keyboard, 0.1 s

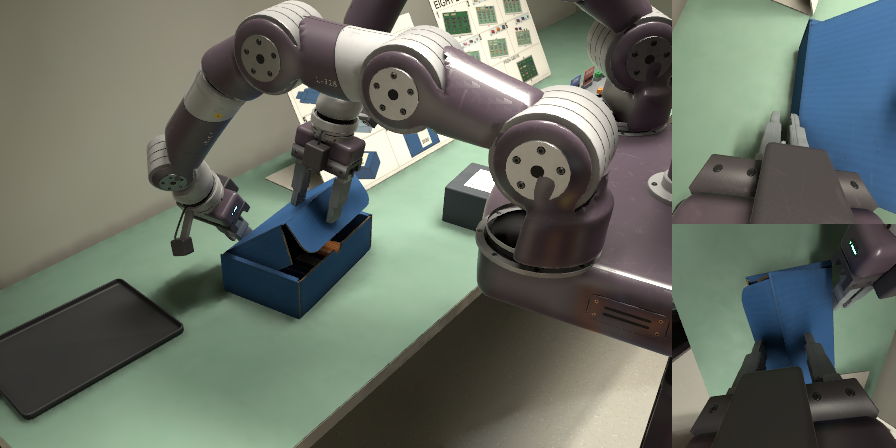R -28 556 960, -20 98 0, -84 -17 51, 55. L -157 632 1000, 31 82 48, 85 -1 -53, 13. Base. Camera 701, 0 52 85, 100 0 0

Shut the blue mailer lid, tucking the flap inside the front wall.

R> a4 f6 w3 l1 x1
